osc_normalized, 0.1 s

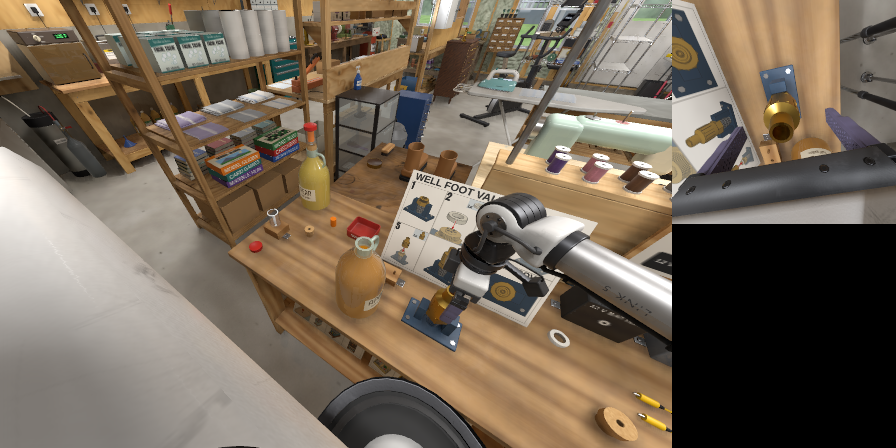R 580 -32 163, -1 0 -100, -100 -2 1, 110. Base. Camera 238 45 611, 60 40 -70, 56 -83 0

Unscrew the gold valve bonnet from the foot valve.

[0.008, -0.001, -0.034, 0.000, 0.001, -0.073, -0.36, 0.000, 0.000, 0.000]
